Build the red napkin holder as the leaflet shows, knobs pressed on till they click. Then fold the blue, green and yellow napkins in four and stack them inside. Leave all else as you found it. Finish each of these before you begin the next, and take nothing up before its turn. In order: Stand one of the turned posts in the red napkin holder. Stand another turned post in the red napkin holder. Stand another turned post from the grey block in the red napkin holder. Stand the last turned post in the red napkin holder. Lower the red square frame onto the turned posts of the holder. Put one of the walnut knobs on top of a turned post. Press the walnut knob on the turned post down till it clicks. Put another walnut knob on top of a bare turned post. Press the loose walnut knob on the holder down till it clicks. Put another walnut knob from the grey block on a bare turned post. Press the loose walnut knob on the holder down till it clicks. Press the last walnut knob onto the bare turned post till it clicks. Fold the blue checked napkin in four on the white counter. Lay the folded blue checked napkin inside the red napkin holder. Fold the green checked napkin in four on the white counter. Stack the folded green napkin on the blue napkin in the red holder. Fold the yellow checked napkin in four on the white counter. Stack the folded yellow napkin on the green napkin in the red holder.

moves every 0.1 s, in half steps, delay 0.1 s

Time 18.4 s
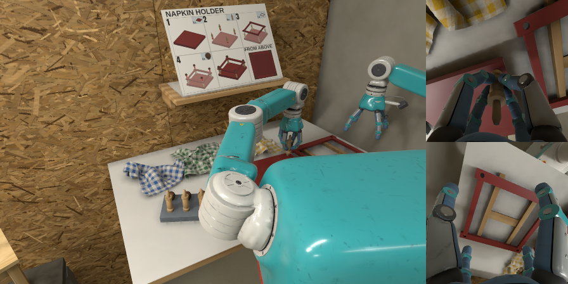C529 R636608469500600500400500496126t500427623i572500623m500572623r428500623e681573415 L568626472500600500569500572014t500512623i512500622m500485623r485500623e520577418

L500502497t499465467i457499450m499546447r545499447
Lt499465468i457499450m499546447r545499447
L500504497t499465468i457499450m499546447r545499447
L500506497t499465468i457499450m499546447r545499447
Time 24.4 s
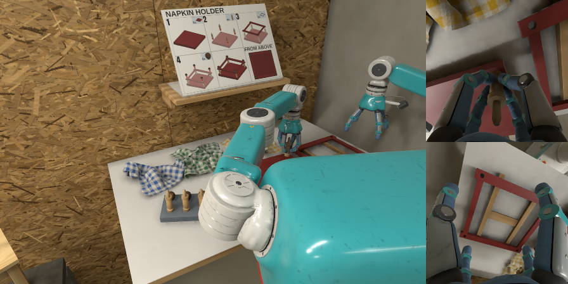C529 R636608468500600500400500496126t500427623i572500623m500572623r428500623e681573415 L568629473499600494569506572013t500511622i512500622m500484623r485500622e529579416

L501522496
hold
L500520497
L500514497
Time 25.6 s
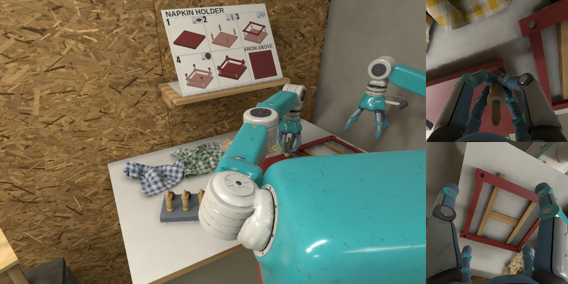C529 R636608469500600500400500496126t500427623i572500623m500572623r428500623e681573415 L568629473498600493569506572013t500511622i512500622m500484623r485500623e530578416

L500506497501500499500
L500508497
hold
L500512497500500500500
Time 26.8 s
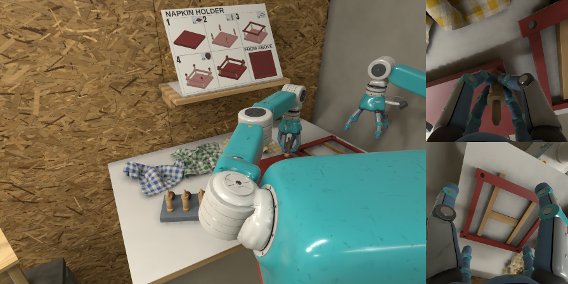C529 R636608469500600500400500496126t500427623i572500623m500572623r428500623e681573415 L568629473499600494569505572013t500511622i512500622m500484623r485500623e526579417

hold
hold
L500504497503500500500
L500510497
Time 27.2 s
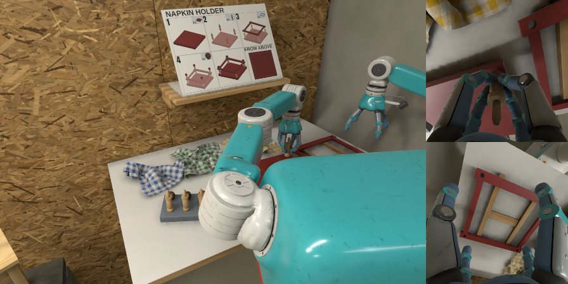C529 R636608469500600500400500496126t500427623i572500623m500572623r428500623e681573415 L568629473499600495569505572013t500511622i512500622m500484623r485500623e526579417

L498516496504500498500
L501520496506500500500
L500524497506500500500
L500526500504500498500
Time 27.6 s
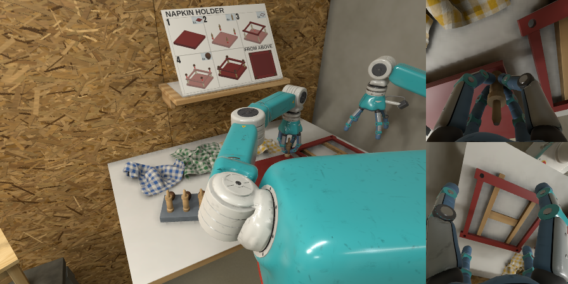C529 R636608468500600500400500496126t500427623i572500623m500572623r428500623e681573415 L568629472499600499569502572013t500511622i512500622m500484623r485500622e521579418

L500526500
L500528503
hold
L500528503
hold
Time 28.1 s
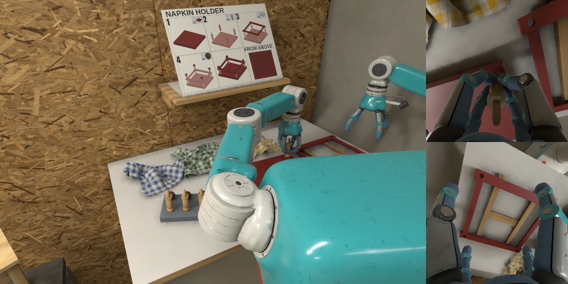C529 R636608468500600500400500496126t500427623i572500623m500572623r428500623e681573415 L568629472500600500569500572013t500511622i512500622m500484623r485500622e519579418

hold
L500530503
hold
hold
L500528503
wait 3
L500526503
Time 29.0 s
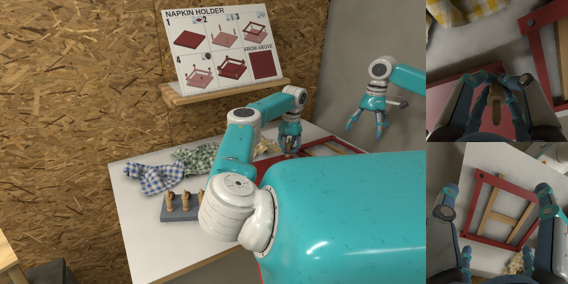C529 R636608468500600500400500496126t500427623i572500623m500572623r428500623e681573415 L568629472500600500569500572013t500511622i512500622m500484623r485500622e519579419

L500524503
L500520503
L500518503
L500516503
L500512503
hold
L500510503
L500508503
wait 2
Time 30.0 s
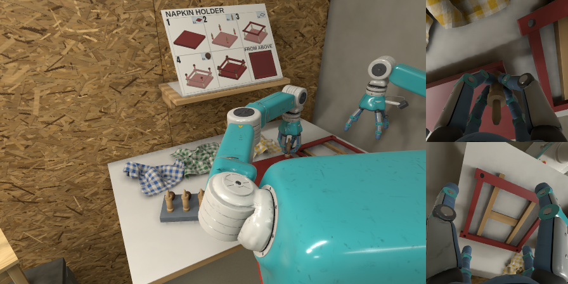C529 R636608469500600500400500496126t500427623i572500623m500572623r428500623e681573415 L567629472500600500569500572013t500511622i512500622m500484623r485500622e519579419

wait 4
L501504501
L501502501
L501498501
L500496500
L500494500
L501492499t500465469i458500454m500545453r544500453
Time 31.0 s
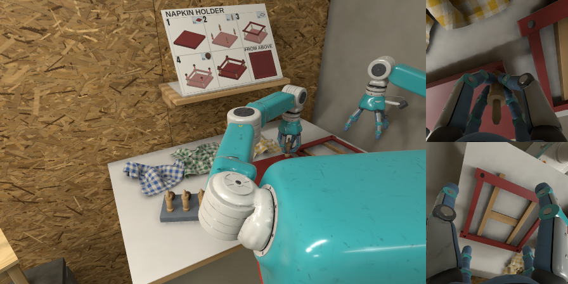C529 R636608469500600500400500496126t500427623i572500623m500572623r428500623e681573415 L567629472500600499569500572013t500512623i512500622m500484623r485500622e519579419

L501490499t500469475i462500463m500541462r541500462
Li461500463m500542462
Lt500466470i459500456m500544455r544500455
Lt500464465i457500449m500546448r545500448
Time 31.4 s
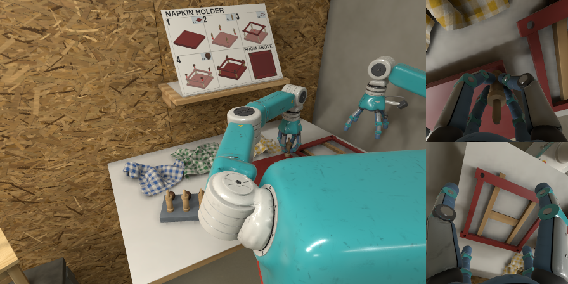C529 R636608469500600500400500496126t500427623i572500623m500572623r428500623e681573415 L567629472500600500569500572014t500512623i512500622m500484623r485500623e519578418

Lt500464466
Li457500450
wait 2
L500496497t500478486i471500479m500531479r530500479
L500498497t500500499i499500500m500501500r501500500
Lt500502500i501500500m500499500r499500500
Lt500502500i502500500m500498500r498500500
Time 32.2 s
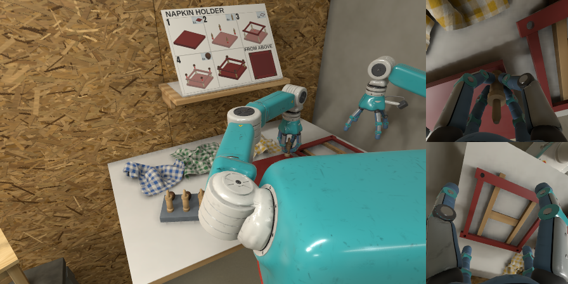C529 R636608469500600500400500496126t500427623i572500623m500572623r428500623e681573415 L568629472500600500569500572017t500513623i514500623m500483624r484500624e519578418

Lt500503499i502500499m500497499r498500499
Lt500508499i507500499m500493499r493500499
L500496497t500516499i516500499m500486499r485500499
L500490497t500513500i514500500m500490500r488500500
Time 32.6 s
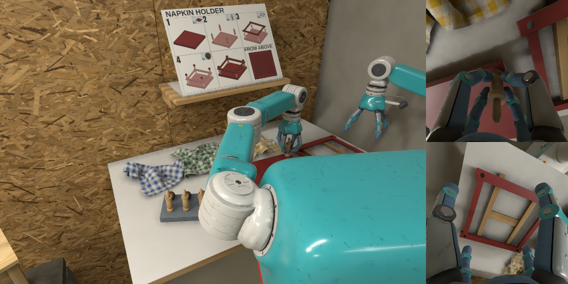C529 R636608469500600500400500496126t500427623i572500623m500572623r428500623e681573415 L568628472500600500569500572031t500522622i520500622m500477623r477500623e519578418

L499484499i509500501r493500501
L499470499t500502501
L501456499
L501444499
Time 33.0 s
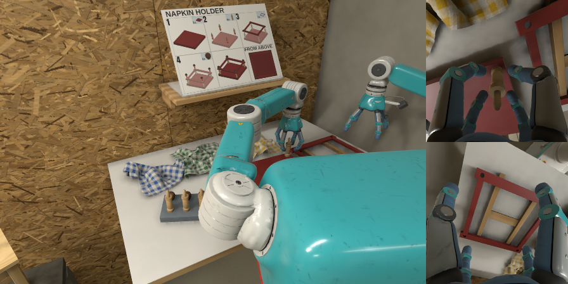C529 R636608469500600500400500496126t500427623i572500623m500572623r428500623e681573415 L567623472500600500569500572046t500530623i529500623m500471623r470500624e519575418

L500438497
L491438492501500501500
L484446485
L472460474
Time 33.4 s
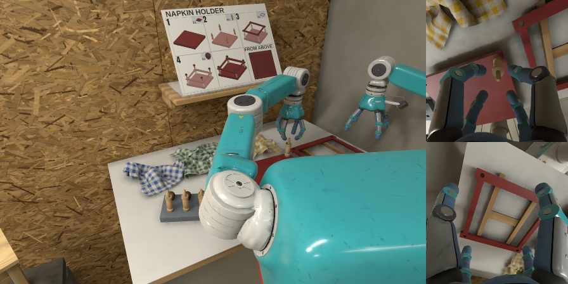C529 R636608469500600500400500496126t500427623i572500623m500572623r428500623e681573415 L566611471500600500569500572045t500530623i529500623m500471623r470500624e517569418

L459474462
L444488451
L437496445
L435498440
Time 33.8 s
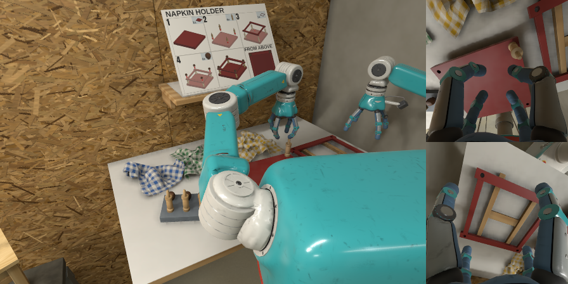C529 R636608469500600500400500496126t500427623i572500623m500572623r428500623e681573415 L557608463500600501569500572045t500530623i529500623m500471623r470500624e503567419

L435498438
L435498438
L435498440
L435500440
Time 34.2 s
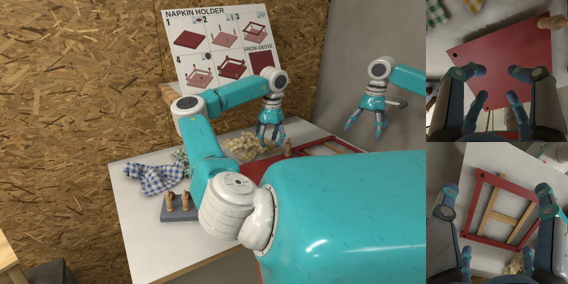C529 R636608469500600500400500496126t500427623i572500623m500572623r428500623e681573415 L542608450500600501569500572045t500530623i529500623m500471623r470500624e482569416

L435500440
L434500442
L434500442
L431500445
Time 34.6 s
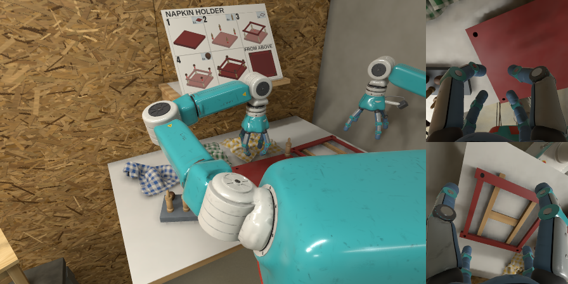C529 R636608469500600500400500496126t500427623i572500623m500572623r428500623e681573415 L526609436500600501569500572045t500530623i529500623m500471623r470500624e461569406

L430502446
L431502448
L429504448
L429504448
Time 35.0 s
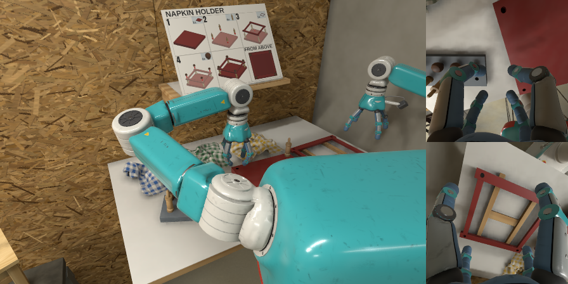C529 R636608469500600500400500496126t500427623i572500623m500572623r428500623e681573415 L511610425500600501569500572045t500530623i529500623m500471623r470500624e446569394

L429504448
L430502449
L431504450
L439508454
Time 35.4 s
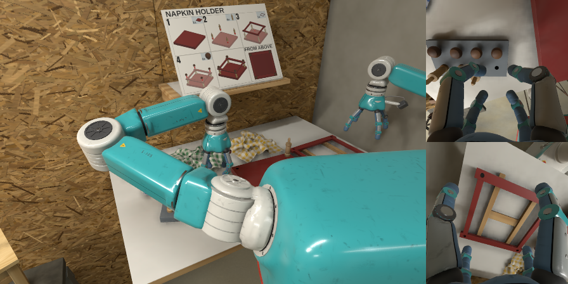C529 R636608469500600500400500496126t500427623i572500623m500572623r428500623e681573415 L495612414500600501569500572045t500530623i529500623m500471623r470500624e434567375

L446512461
L462516473
L478518482
L490516491
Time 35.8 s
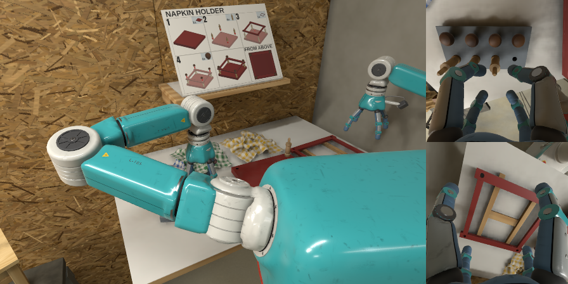C529 R636608469500600500400500496126t500427623i572500623m500572623r428500623e681573415 L487615408500600500569500572045t500530623i529500623m500471623r470500624e430565364

L497510497
L500504500
hold
hold
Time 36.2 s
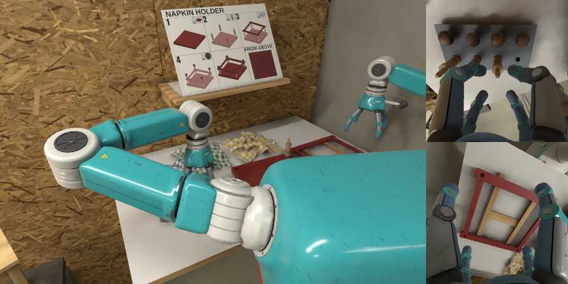C529 R636608469500600500400500496126t500427623i572500623m500572623r428500623e681573415 L486617408500600500569500572045t500530623i529500623m500471623r470500624e430565362

L500498497
hold
L500502497
L500506497
L500514500
L500522500
